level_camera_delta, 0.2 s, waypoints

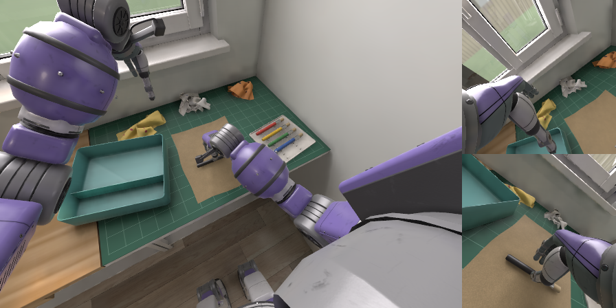R -70 553 367, 0 100 0, -44 0 90, 23, tips 15 28 124, 24 66 125, 6 65 126, -10 40 66. L -230 295 432, 0 100 0, 40 0 -92, 96, tips 15 12 123, 21 -106 124, 4 -106 125, -13 -107 122. Base. Head -23 56. Camera 601, 0 83 55, 100 0 0

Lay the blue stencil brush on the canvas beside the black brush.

R560499515500500500501t500501500i500499500m500499500r500500500 L500500500502500501500 B500500500
